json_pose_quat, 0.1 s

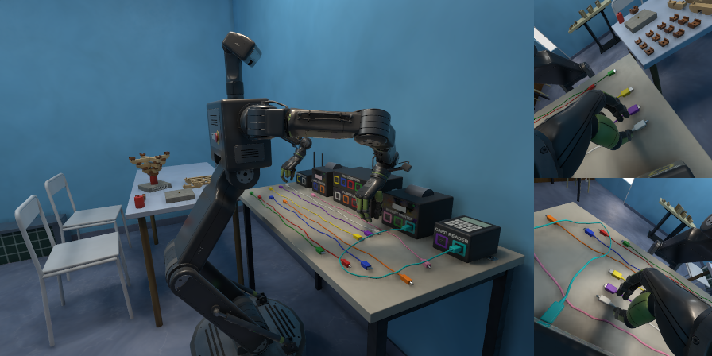R 403 -310 54, 4 -13 -99, -100 0 -4, 21, tips 15 29 124, 23 65 126, 6 65 125, -10 40 66, -21 39 59. L 400 357 52, 5 15 -99, 100 3 6, 21, tips 15 -29 125, 24 -65 125, 6 -65 125, -10 -40 66, -21 -39 59. Base. Camera -278 -1049 444, 35 91 -24, 93 -37 -5
{"right": {"position": [0.403, -0.310, 0.054], "rotation": [0.032, 0.705, -0.706, 0.060], "gripper": 0.021, "thumb": [0.015, 0.029, 0.124], "index": [0.023, 0.065, 0.126], "middle": [0.006, 0.065, 0.125], "ring": [-0.010, 0.040, 0.066], "little": [-0.021, 0.039, 0.059]}, "left": {"position": [0.400, 0.357, 0.052], "rotation": [0.031, -0.693, -0.717, -0.072], "gripper": 0.021, "thumb": [0.015, -0.029, 0.125], "index": [0.024, -0.065, 0.125], "middle": [0.006, -0.065, 0.125], "ring": [-0.010, -0.040, 0.066], "little": [-0.021, -0.039, 0.059]}, "base": [0.000, 0.000, 0.000]}

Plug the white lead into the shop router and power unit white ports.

{"right": {"position": [0.403, -0.314, 0.050], "rotation": [0.036, 0.702, -0.709, 0.062], "index": [0.024, 0.065, 0.126], "middle": [0.006, 0.065, 0.126]}, "left": {"position": [0.401, 0.359, 0.048], "rotation": [0.028, -0.689, -0.720, -0.074], "thumb": [0.015, -0.029, 0.124]}}
